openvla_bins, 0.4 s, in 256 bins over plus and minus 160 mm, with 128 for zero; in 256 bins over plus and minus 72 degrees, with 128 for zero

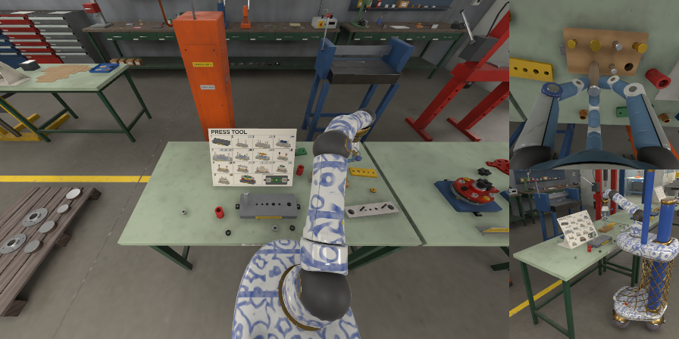R 426 -39 852, 0 65 76, -89 -35 30, 16, tips 0 -16 147, 14 8 147, -14 8 147. Base. Head 0 50. Camera 1604, 0 -65 -76

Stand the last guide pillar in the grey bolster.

128 125 125 128 128 128 0 128 133 125 122 125 124 134 125 124 128 128 128 128 128
